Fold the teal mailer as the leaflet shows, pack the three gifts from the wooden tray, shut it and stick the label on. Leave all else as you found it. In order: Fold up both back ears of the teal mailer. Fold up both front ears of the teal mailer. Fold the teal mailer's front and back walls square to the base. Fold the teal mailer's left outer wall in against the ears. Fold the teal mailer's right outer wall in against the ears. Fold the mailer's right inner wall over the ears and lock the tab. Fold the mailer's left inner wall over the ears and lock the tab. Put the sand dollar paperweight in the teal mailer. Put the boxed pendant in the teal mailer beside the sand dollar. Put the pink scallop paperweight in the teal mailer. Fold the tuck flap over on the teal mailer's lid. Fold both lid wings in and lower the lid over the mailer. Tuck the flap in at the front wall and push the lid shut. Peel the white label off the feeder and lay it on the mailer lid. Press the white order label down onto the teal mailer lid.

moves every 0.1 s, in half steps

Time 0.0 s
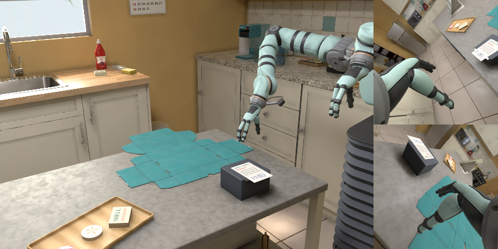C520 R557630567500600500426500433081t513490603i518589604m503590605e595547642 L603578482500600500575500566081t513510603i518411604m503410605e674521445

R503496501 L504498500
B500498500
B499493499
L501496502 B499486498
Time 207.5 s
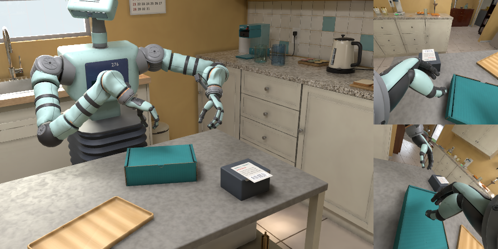C520 R466609546522596515586488451022t513522605i518556606m503558606e377615545 L516611555443571459429482568032t513483604i518439605m504438605e533586662

R518494426520568483500i500497499m500498499e517512516 L566504590516438541500t500496500i500503500m500502500
R519494427519568484500t500507498i500494498m500497498 L566504590519438542500t501491498i500505499m500503499
R518494430519568484500t500501500i500499500m500499500 L566502590519438542500t500501500i500499500m500500501
R518494433519566484500t500505499i500497500m500497500 L564502591518438540500m500499501
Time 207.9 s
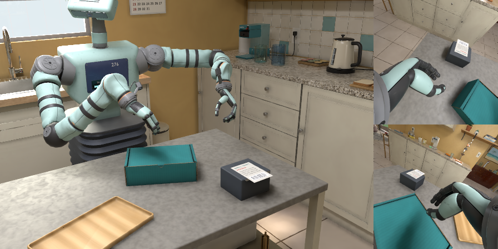C520 R471608530541590514550491414014t513526604i518551604m503554604e382616548 L531612574446559440417450525022t514476603i518443604m504441605e533574681

R515494436517560485500t501508498i500495499m500496500 L562502587518438540500i500496501m500499501
R513494446514552488500t500499500i500502500m500501500 L561502586517440538500
R512496458511544490500e527484500 L559502580516444537500
R505496475506526495500e511484495 L549500569514452531500
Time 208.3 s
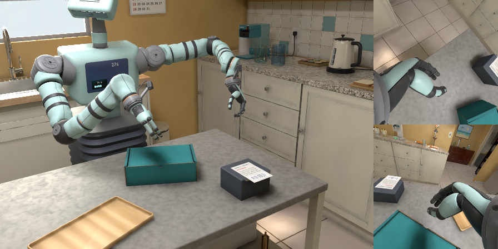C520 R475607517554584506512500401013t513527604i518552605m503554605e389614550 L546613592460553426434427483030t513481604i518439605m504439606e529560692

Rt500497501e503494496 L537498555511462526500
L521498532507478514500
L505498511
hold
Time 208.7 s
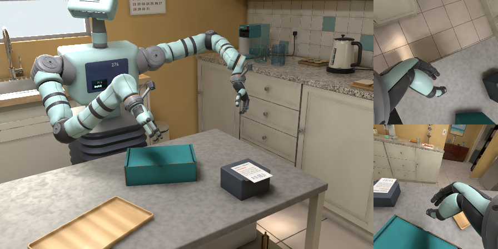C520 R475607516554584505508500400018t513524604i518554605m503555605e389614549 L551613599468553422448421468030t513482604i518439605m504439606e527555694

hold
hold
hold
R496496502
R496496500 L494498501
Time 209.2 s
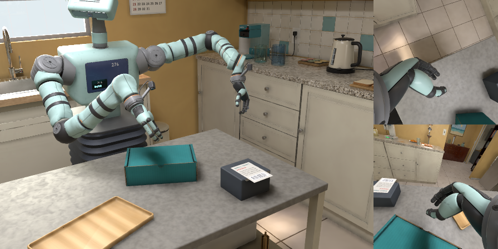C520 R475607516554584505508500400018t513524604i518554605m503555605e389614549 L551613599468553422448421468030t513482604i518439605m504439606e527555694

R496496500
hold
hold
B499502500
B498509500
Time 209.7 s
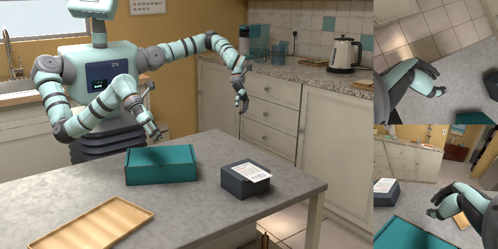C520 R475607516554584505508500400018t513524604i518554605m503555605e389614550 L551613599468553422448421468030t513482604i518439605m504439606e527555695

B496519500
B494529500
R507496510498500501500 B491538501
B489546501
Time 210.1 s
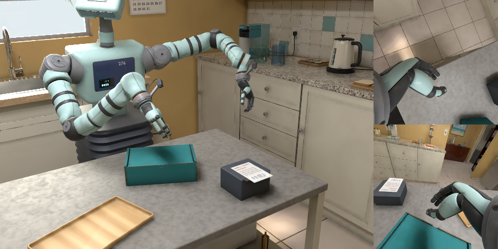C520 R484607524554584505509500400018t513524604i518554605m503555605e398614558 L560613607468554422447421468030t513482604i518439605m504439606e536555704

B488553501
B487558501
B486561501
B486564501
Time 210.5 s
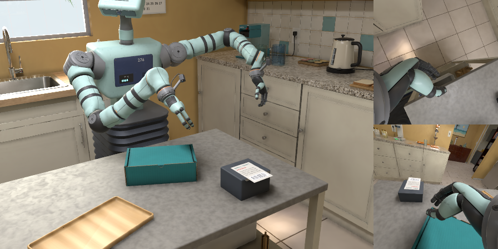C520 R503607543554584505509500400018t513524604i518554605m503555605e416614576 L578613627468553422448421468030t513482604i518439605m504439606e554555722

B486566501
B486564501
B486562501
R493496499 B487557501
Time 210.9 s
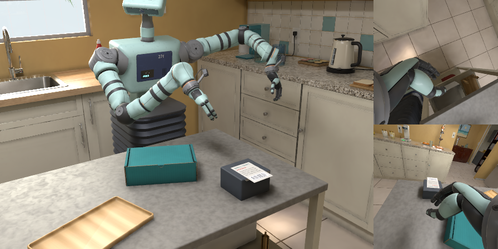C520 R524607564554584505509500400018t513524604i518554605m503555605e437614596 L600613648468553422448421468030t513482604i518439605m504439606e575555743

B488552501
B489545501
B492537500
L495494498 B494528500
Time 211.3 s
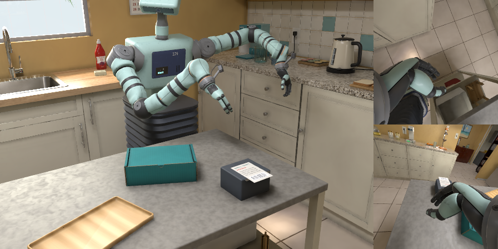C520 R539607579554584505509500400018t513524604i518554605m503555605e452614611 L614613663468553421448421468030t513482604i518439605m504439606e589555757

B496518501
B498508500
B499504497
B500506492
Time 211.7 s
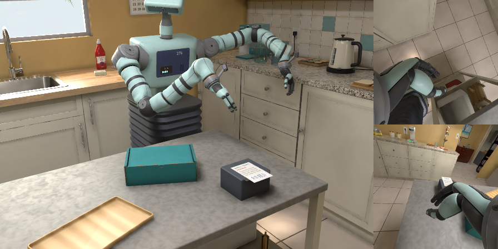C520 R542607582554584505509500400018t513524604i518554605m503555605e455614615 L618613666468553422448421468030t513482604i518439605m504439606e593555761

B501511485
B501516478
B500522471
B500527465
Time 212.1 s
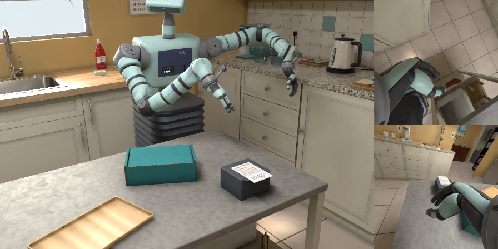C520 R539607581554584501503500400018t513524604i518554605m503555605e456614619 L620613659463553424446421471030t513482604i518439605m504439606e602555756

B501532458
B502536452
B502541447
B502545442
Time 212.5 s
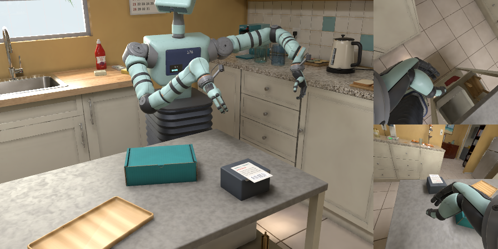C520 R533607579554584494488500401018t513524604i518554605m503555605e456614629 L625613645453553430442421479030t513482604i518439605m504439606e621555744

B503548437
B504551433
B504555429
B503557425
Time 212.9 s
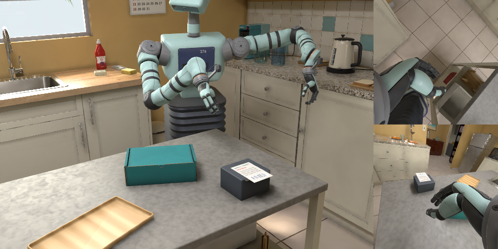C520 R525607579552584483468500405018t513524604i518554605m503555605e460614643 L628613624439553441439421492030t513482604i518439605m504439606e644555721

B504559423
B505561421
B505562419
B504563417
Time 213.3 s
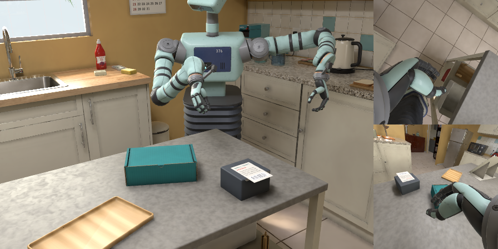C520 R515607580546584471446500416018t513524604i518554605m503555605e467614658 L626613599427553458439421507030t513482604i518439605m504439606e665556689

B504563417
B505564417
B505563418
B505562419
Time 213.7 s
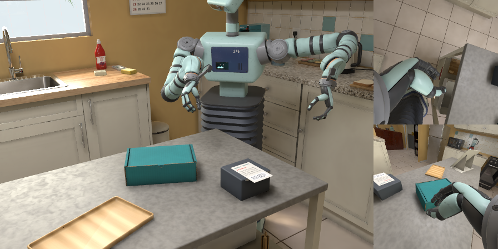C520 R505607584537584460426500432018t513524604i518554605m503555605e478614672 L617613574418553478443421522030t513482604i518439605m504439606e678556651

B505560421
B504558424
B503556427
B503554429
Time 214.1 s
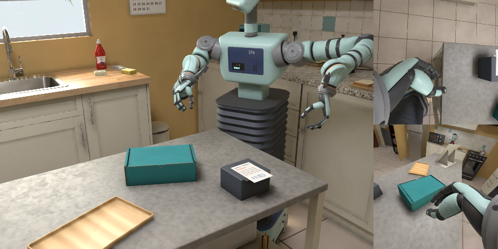C520 R497607589526584453413500451018t513524604i518554605m503555605e492614681 L604613554415553498449421535030t513482604i518439605m504439606e681555615

B503550434
B503547439
B503544443
B502540448
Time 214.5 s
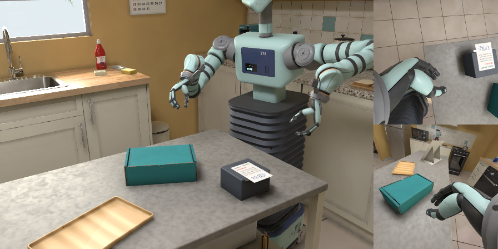C520 R491607595517584448405500469018t513524604i518554605m503555605e504614686 L590613540416553514457421544030t513482604i518439605m504439606e677555585

B501535454
B501530461
B501526467
B501521473
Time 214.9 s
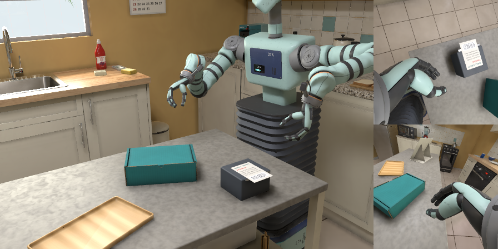C520 R489607599510584447402500481018t513524604i518554605m503555605e512614689 L579613532419553524463421549030t513482604i518439605m504439606e671555566

B501515480
B500510487
B500505494
hold
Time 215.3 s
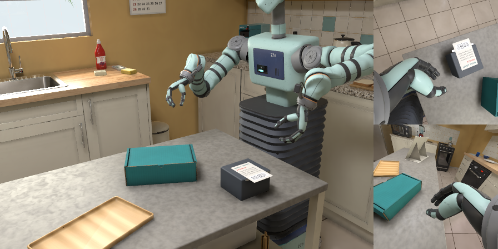C520 R488607601508584446401500486018t513524604i518554605m503555605e515614689 L575613530420553528465421550030t513482604i518439605m504439606e669555559

hold
hold
hold
hold
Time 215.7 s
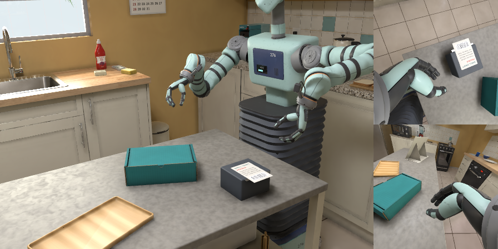C520 R487607601508584446401500486018t513524604i518554605m503555605e515614689 L575613530420553528465421550030t513482604i518439605m504439606e669555559

B503504499
B511514498
B521526496
B528535494
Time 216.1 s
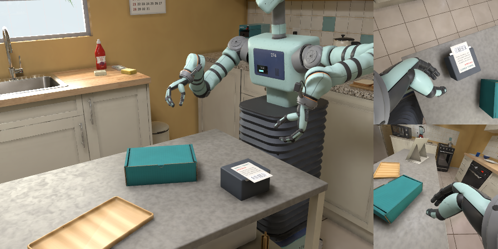C520 R487606596507583445401500486018t513524604i518554605m503555605e515614682 L574612524420553528465422551030t513482604i518439605m504439606e667556551

B533541493
B535543493
B533540494
B527534495
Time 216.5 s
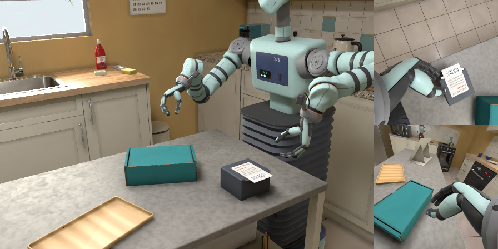C520 R483607572506584447401500488018t513524604i518554605m503555605e513614660 L569614499421553530466421551030t513482604i518439605m504439606e663555527

B519524496
B510512497
hold
hold
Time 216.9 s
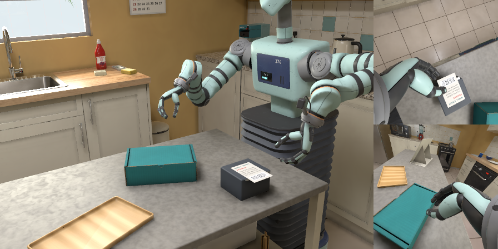C520 R482607566506584446401500489018t513524604i518554605m503555605e513614653 L567613492421553531467421551030t513482604i518439605m504439606e662554519

hold
hold
hold
hold
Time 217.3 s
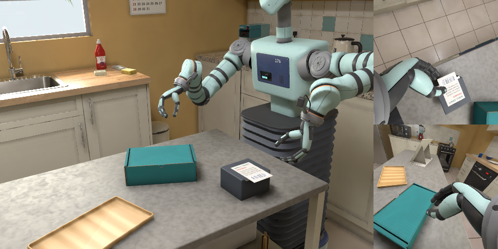C520 R482607566506584446401500489018t513524604i518554605m503555605e513614653 L567613492421553531467421551030t513482604i518439605m504439606e661555518

hold
hold
L495512503500502500500
L490534498
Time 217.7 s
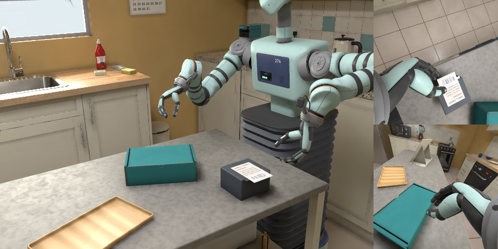C520 R482607567506584446401500489018t513524604i518554605m503555605e513614653 L566614492421553531467421552030t513482604i518439605m504439606e661557518

L487546496498504501500
L485550497
L487546502
L493536504499502498500
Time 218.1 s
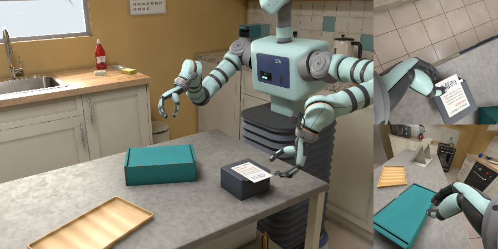C520 R482607566506584446401500489018t513524604i518554605m503555605e513614653 L563626491422553533468421553030t513482604i518439605m504439606e658566516

L497518504
L500504504
hold
hold
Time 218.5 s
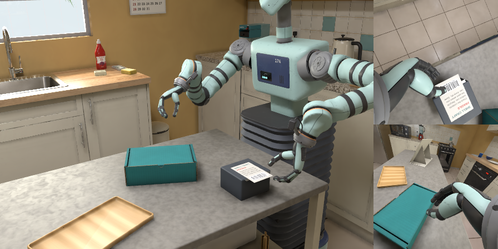C520 R482607566506584446401500489018t513524604i518554605m503555605e513614653 L562629491422554533468421553030t513482604i518439605m504439606e657568515

L501496502
hold
hold
L500494500
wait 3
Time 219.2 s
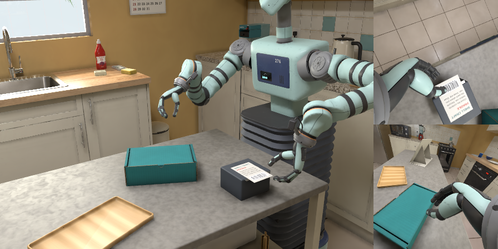C520 R482607566506584446401500489018t513524604i518554605m503555605e513614653 L562628491422554533468421553030t513482604i518439605m504439606e657568515

L488504508500498500500
L478512514
L471514514
L471514514
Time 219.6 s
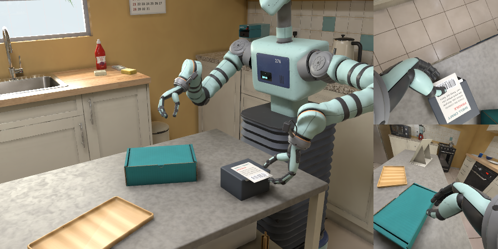C520 R482607566506584446401500489018t513524604i518554605m503555605e513614653 L558631493422554533468421553030t513482604i518439605m504439606e654572514

L476514514
L483508511
L492502506
hold
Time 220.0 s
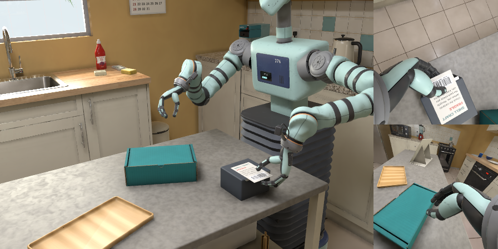C520 R482607566506584446401500489018t513524604i518554605m503555605e513614653 L554634494422554533468421553030t513482604i518439605m504439606e651576513

hold
Lt500498500i500503500m500503500
Lt500496500i500505500m500506500
Lt500496500i500505500
Lt500496500i500505500m500506499
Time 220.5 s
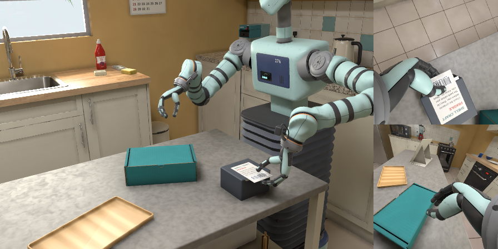C520 R482607566506584446401500489018t513524604i518554605m503555605e513614653 L554634494422554533468421553022t513479604i518443605m504444606e651576513

Lt500497501i500505500m500506500
Lt500497500i500505500m500505500
Lt500496500i500505500m500505500
Lt500495500i500505500m500506500
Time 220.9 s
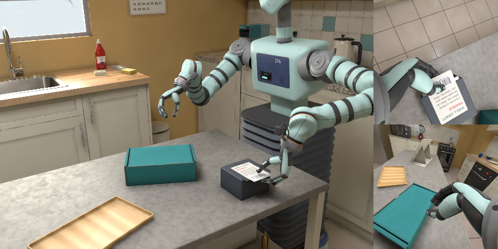C520 R482607566506584446401500489018t513524604i518554605m503555605e513614653 L554634494422554533468421553013t513475604i518449605m504450605e651576513

Li500506500m500505500
Lt500495500i500506500m500505500
Lt500495500i500506500m500504500
Lt500495500
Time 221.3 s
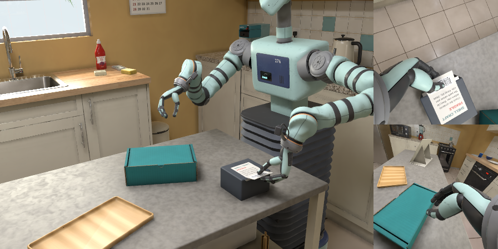C520 R482607566506584446401500489018t513524604i518554605m503555605e513614653 L554634494422554533468421553001t513470605i518456606m504457606e651576513

Lt499495500
Lt500495498i500504498m500502499
Lt501490496i499508497m500503498
Lt501486494i499510496m500504497
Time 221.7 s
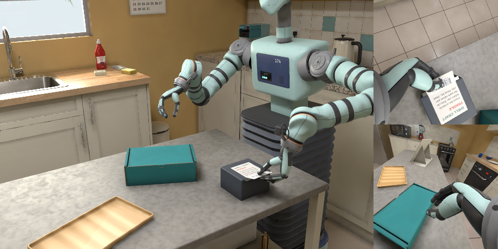C520 R482607566506584446401500489018t513524604i518554605m503555605e513614653 L554634494422554533468421553000t513468605i518458605m504458605e651576513

hold
L502494504t501486495m500504498
L504486503
L505474502
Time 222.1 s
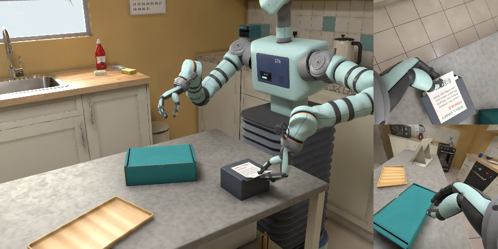C520 R482607566506584446401500489018t513524604i518554605m503555605e513614653 L554632494422554533468421553000t513467604i518458605m503459604e651575513

L506458504
L504446507
L496438513
L483434520
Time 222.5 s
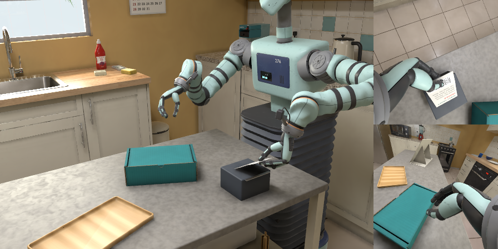C520 R482607566506584446401500489018t513524604i518554605m503555605e513614653 L554621496422554532468421553000t513467604i518459605m503459605e652569513

L465440529500504500500
L449452537500508500500
L435468540501510502500
L425482542501510502500
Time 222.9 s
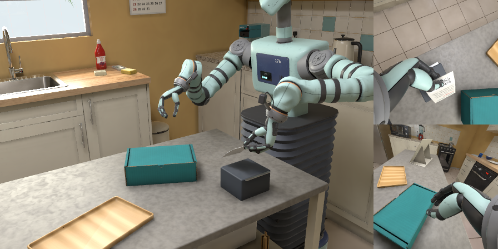C520 R482607566506584446401500489018t513524604i518554605m503555605e513614653 L542612504424553537471421554000t513467604i518459605m503459605e644570512

L418488546498510501500
L414492548498512501500
L414492548500512500500
L416492547500510500500
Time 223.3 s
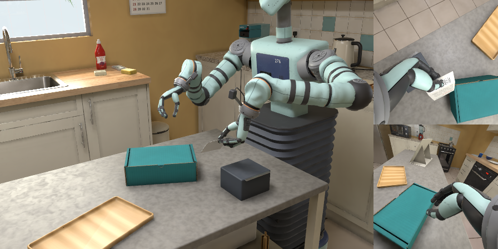C520 R482607566506584446401500489018t513524604i518554605m503555605e513614653 L523611514428554544476421557000t513467604i518459605m503459605e625576511

L416492547498510501500
L416494547499512503500
L416492547501512502500
L416492547500510500500
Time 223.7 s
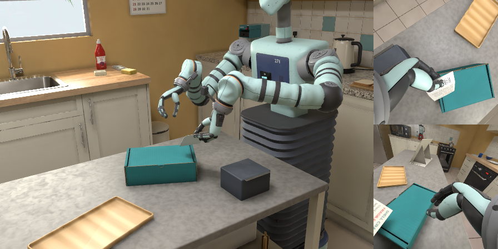C520 R482607566506584446401500489018t513524604i518554605m503555605e513614653 L504610524432554550481421558000t513467604i518459605m503459605e605578515

L416494547498510501500
L418494546499510503500
L424496545499510503500
L432500543498508501500
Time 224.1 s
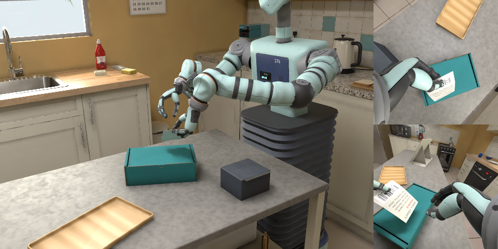C520 R482607566506584446401500489018t513524604i518554605m503555605e513614653 L486610534437554556486421560000t513467604i518459605m503459605e587578524

L446504539498506501500
L462506531499504503500
L480502517501502502500
hold
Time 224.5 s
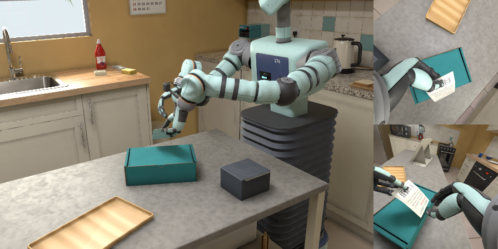C520 R481607567506584446401500489018t513524604i518554605m503555605e513614653 L478611539439554558488421561000t513467604i518459605m503459605e577578531

hold
L504498500
R500498500
R496502496 L504504503498504501500
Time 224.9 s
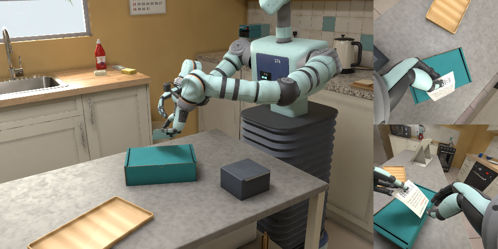C520 R481607566506584446401500489018t513524604i518554605m503555605e513614653 L479611539439554558489421561000t513467604i518459605m503459605e577578531

R491506491 L504512503498508501500
R487512487 L504518498500510500500
R482514482 L504520494500510500500
R481516480 L504520491500506500500
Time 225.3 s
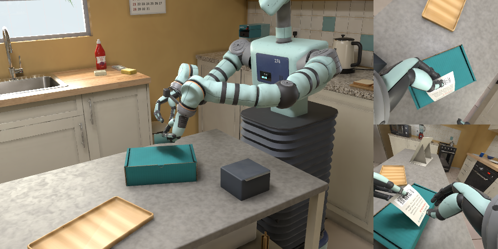C520 R478610562506584446401500489018t513524604i518554605m503555605e512612652 L479616538443554562493422562000t513467604i518459605m503459605e577580532

R480516479498502501500 L504520487500502500500
R480516479 L505520484
R481518480 L505522484
R481516480 L504524487
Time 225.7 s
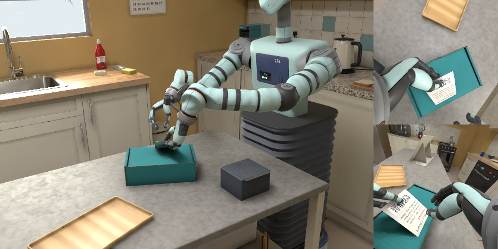C520 R473615557506584446401500490018t513524604i518554605m503555605e511610650 L479622534443554562493421561000t513467604i518459605m503459605e578583532

R480516479 L504524487
R481516480500502500500 L503522487
R482514482 L504522489
R484512486e493480490 L505518493
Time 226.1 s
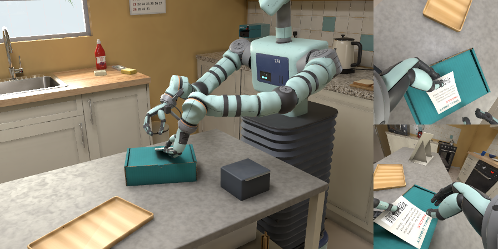C520 R468619552505584446400500491018t513524604i518554605m503555605e511607647 L480628531443554562493421561000t513467604i518459605m503459605e577585533

R488508490e488478495 L504514496
R494502496 L502506499
R500498500
hold
hold
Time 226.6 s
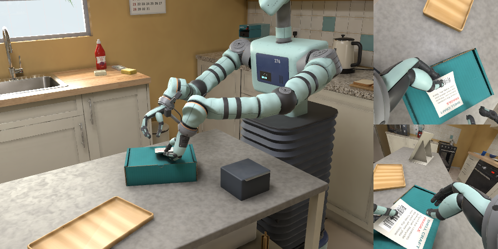C520 R467620551505584446400500491018t513524604i518554605m503555605e510604646 L480629531443554562493421562000t513467604i518459605m503459605e577586534

L504496503
hold
hold
R503496501
hold
